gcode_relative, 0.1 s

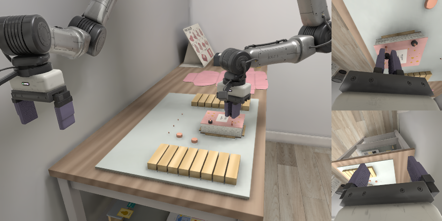R 580 -222 1005, 0 0 -100, 0 -100 0, 94. L 158 125 868, 0 0 -100, -37 -93 0, 13. Base. Camera 949 199 1224, -85 -34 -40, -34 94 -6

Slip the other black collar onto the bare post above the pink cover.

T2 G91 G1 X0.5 Y0.5 Z-4.5 A0.0 B0.0 C0.0 S0.4
